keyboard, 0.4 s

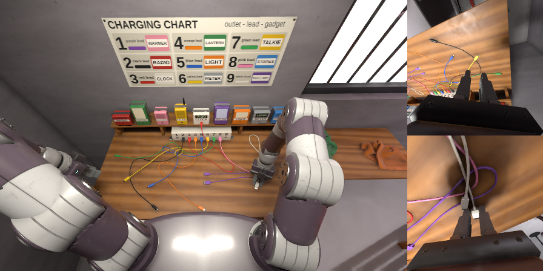R 262 782 319, -4 96 -27, 91 -7 -40, 22. L -419 592 283, 20 95 24, -87 6 48, 23. Base. Head 0 52. Camera 1620, 0 79 61, 100 0 0

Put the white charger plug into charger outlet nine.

R> x22
